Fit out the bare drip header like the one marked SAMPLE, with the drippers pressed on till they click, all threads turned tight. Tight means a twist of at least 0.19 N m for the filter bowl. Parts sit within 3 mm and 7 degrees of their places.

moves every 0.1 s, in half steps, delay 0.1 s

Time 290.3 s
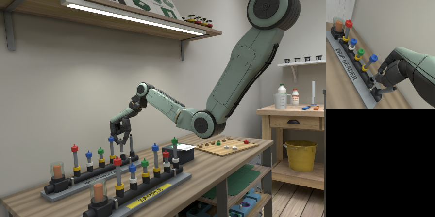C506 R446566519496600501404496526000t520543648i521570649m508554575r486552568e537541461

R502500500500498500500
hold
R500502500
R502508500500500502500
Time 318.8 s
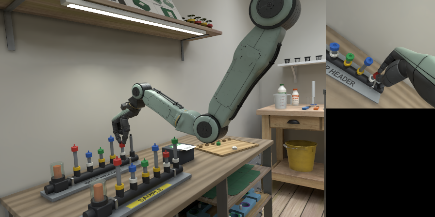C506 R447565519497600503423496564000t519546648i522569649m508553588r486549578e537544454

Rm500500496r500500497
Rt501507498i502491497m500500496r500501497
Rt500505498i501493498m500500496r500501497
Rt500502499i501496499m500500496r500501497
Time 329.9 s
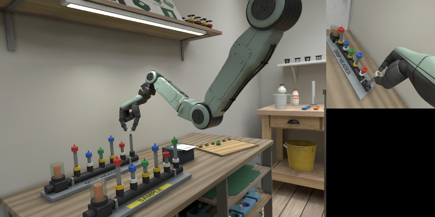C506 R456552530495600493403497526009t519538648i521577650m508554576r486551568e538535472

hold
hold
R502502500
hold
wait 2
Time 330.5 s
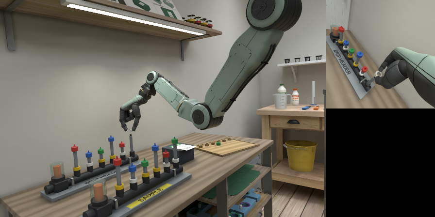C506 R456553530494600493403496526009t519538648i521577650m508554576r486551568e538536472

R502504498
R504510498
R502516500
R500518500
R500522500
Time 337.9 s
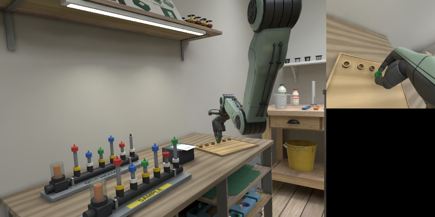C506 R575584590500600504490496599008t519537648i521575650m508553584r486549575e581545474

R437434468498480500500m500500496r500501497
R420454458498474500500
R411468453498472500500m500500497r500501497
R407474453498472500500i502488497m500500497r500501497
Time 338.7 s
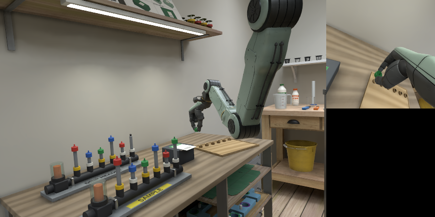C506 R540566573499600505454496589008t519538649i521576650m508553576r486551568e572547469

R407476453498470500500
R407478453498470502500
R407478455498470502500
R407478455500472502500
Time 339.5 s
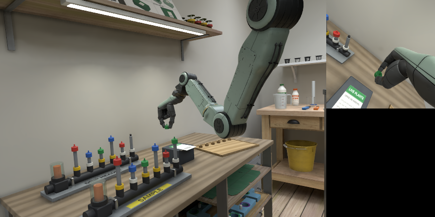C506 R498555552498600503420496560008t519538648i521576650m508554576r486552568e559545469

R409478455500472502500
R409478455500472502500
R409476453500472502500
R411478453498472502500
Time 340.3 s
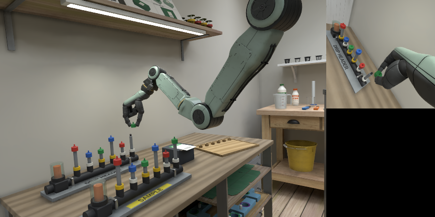C506 R458548531497600502402497520008t520538648i521576650m508554576r486552568e539536472

R487526492
hold
R502500500
hold
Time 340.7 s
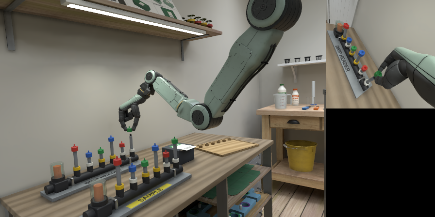C506 R456552530496600501402496518008t520538648i521576650m508554576r486552568e538536471

R500502500
R502508500
R506514503500498500500
R504516502
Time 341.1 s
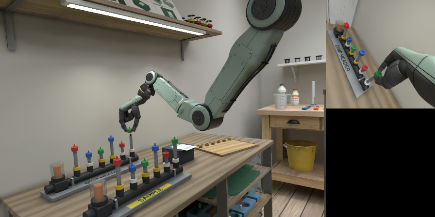C506 R456554530496600501402496518008t520538648i521576650m508554576r486552568e538536470

R500514500
R500514500
R500512500
hold
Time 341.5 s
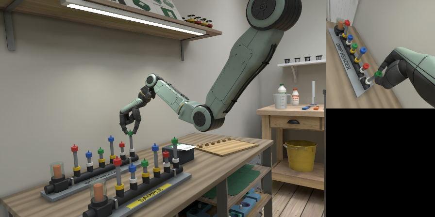C506 R456557530496600501402496517008t520538648i521576650m508554576r486552568e539537470

R500502500
hold
hold
Rt502508498i501491497
R502502500t500503499i500497499
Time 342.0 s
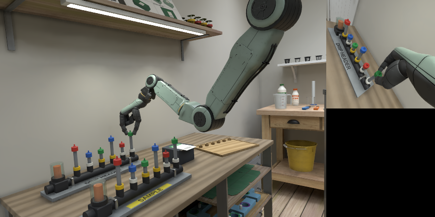C506 R456557530496600501402496517009t520538648i521576650m508554576r486552568e539537470

Rt499500500i500501500
Rt500499500
Ri500501500
R498498500t501499500
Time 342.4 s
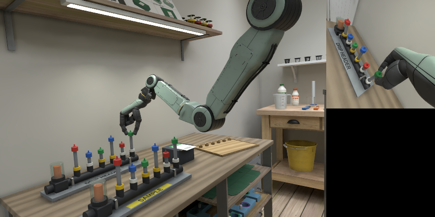C506 R456558530496600501402496517011t519536648i521578650m508554576r486552568e539537470

R498482498t500497500i499503500
R498468498t500496500i500504500
R500476498m500499503r500499502
R500492500t500498500i500502500m500499507r500498506
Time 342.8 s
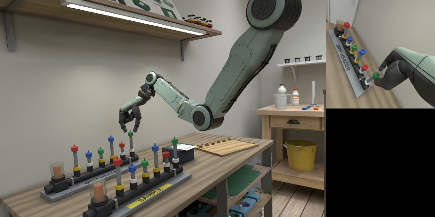C506 R456553530496600501402496517016t520532648i521581650m508554576r486552568e539537470

Rm500500507r500499506
Rt500499500i499500500m500500507r500499507
Rt500501501i500498500m500500508r500498507
Rt500505500i500494500
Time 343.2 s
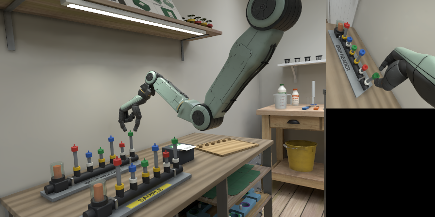C506 R456553530496600501402496517018t520531648i520582650m508553585r486549576e538536471

Rt500508500i501491500
Rt500510500i501490500
Rt500503500i501494500
Rt500504500i500496500
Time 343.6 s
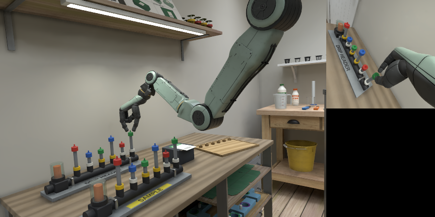C506 R456553530496600501402496517004t520540649i521572650m508553590r486548580e538536471

Rt500501499i500497499
R500502500t500506498i501493498m500500498r500501498
Rt500502500i500499500m500499500r500501500
R500504498t500501500i500499500
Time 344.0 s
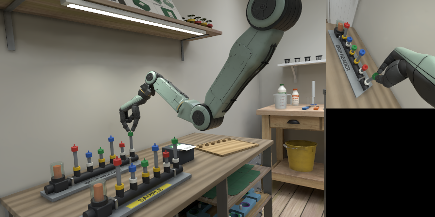C506 R456553530496600501402496517000t520544647i522566649m508553589r486549579e538536471

R500508498t501504499i501495499m500500497r500500498
R500514500t500499501i500502501m500501500r500500501
R502520500m500500501
R504528500t499498501i499503500
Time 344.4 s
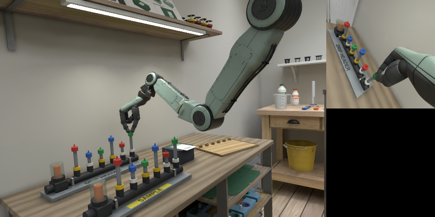C506 R456555530496600502402496517000t520545648i522567650m508553588r486549579e539537470

R502536500t499497501i499503500
R502538500t499496502
Rt499494502i499502501
R500534498
Rt500491502
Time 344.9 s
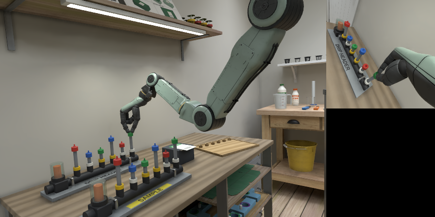C506 R456555530495600502402494517000t519548648i521570650m508552590r486549580e539537470

hold
R500518500t500490503
R500500500
R500496502t499491503i499504501
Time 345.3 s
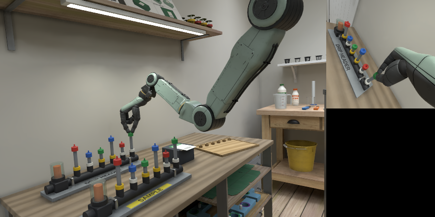C506 R456555530495600502402495517000t520546648i522568650m508552590r486549580e539537470

Rt500495501i500501500
Ri500499500
Rt501500500
Rt500502499
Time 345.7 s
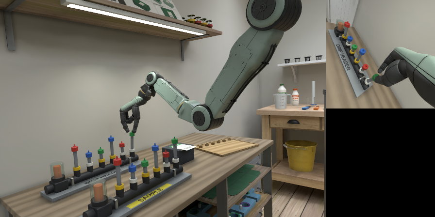C506 R456554530496600501402496517005t519537650i521570651m508552590r486549580e539537470

Rt501501499i500501500
Rt500497498i499505499
Rt500492499i499508499
Rt500490499i499510499
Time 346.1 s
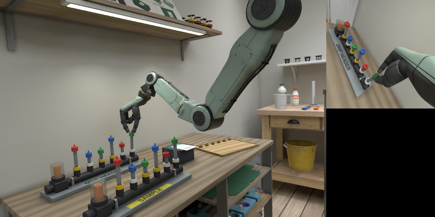C506 R456554530496600501402496517005t520538649i521571650m508552590r486549580e539537470

Rt500491500i499511500
Rt500492500i499511500
Rt500491500i499511500
Rt500490500i499511500
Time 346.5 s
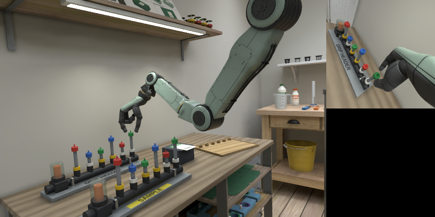C506 R456554530496600501402496517023t519527648i520584650m508552590r486549580e539537470

hold
hold
hold
hold
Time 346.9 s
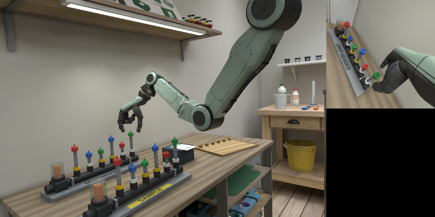C506 R456554530496600501402496517038t519517648i519595650m508552590r486549580e539537470

hold
R500498500
R500492500
R500484500
R504478496
R516478486
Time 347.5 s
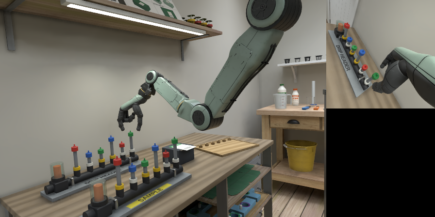C506 R457552530496600501402496517038t519517648i519595650m508552590r486549580e538536471

R531476473
R545470463
R553466456
R556466454
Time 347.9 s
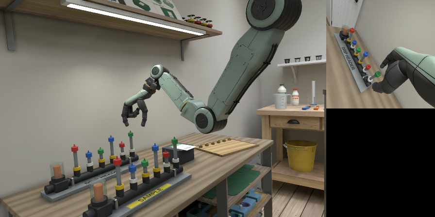C506 R464546524496600502402495517038t519517648i519595650m508552590r486549580e541539469

R552468456
R540474464
R529482477496500498500
R513492489
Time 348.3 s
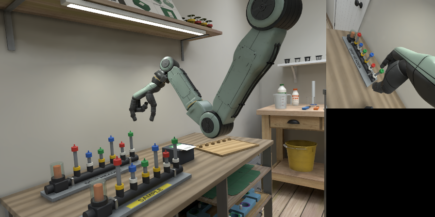C506 R475539515496600502402495517038t519517648i519595650m508552590r486549580e546543465

hold
hold
R500500500500500500500
hold
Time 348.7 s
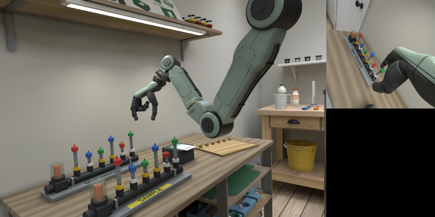C506 R475539514496600501402496517038t519517648i519595650m508552590r486549580e546543465

hold
hold
hold
hold
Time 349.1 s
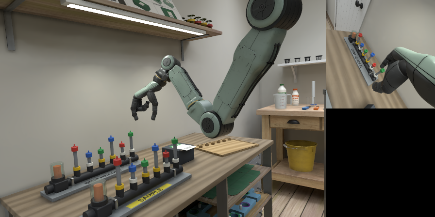C506 R476538514496600501402496517038t519517648i519595650m508552590r486549580e546543465

hold
hold
hold
hold
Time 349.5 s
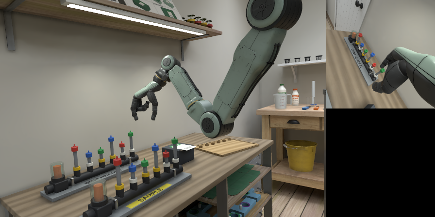C506 R476538514496600501402496517038t519517648i519595650m508552590r486549580e546543465

done
